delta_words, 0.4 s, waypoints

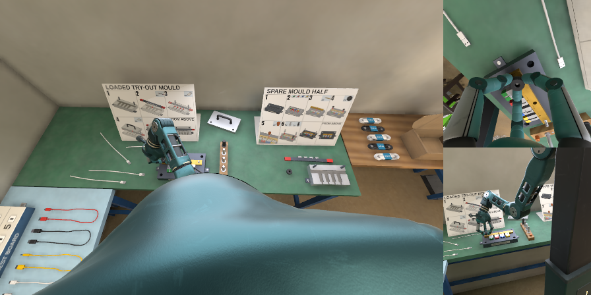R -279 758 331, 0 100 0, 88 0 48, 20, tips 0 -18 151, 16 9 151, -16 9 151. Base. Camera 821, 0 89 46, 100 0 0

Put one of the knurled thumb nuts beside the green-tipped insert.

R down 5 close 15t500521489i474488484m527488484
